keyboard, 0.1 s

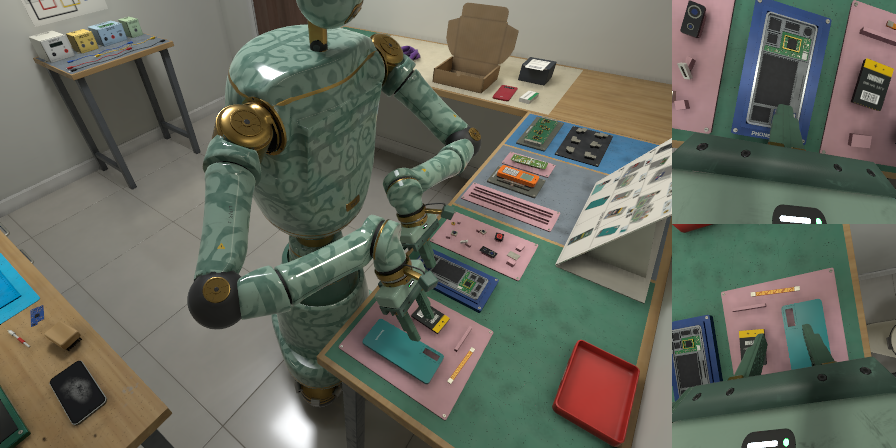R 139 674 437, 40 87 -29, -58 0 -81, 50. L 200 722 642, 35 89 -29, -62 -1 -79, 0. Base. Camera 752, -3 67 74, 100 4 0

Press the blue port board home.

L> f5
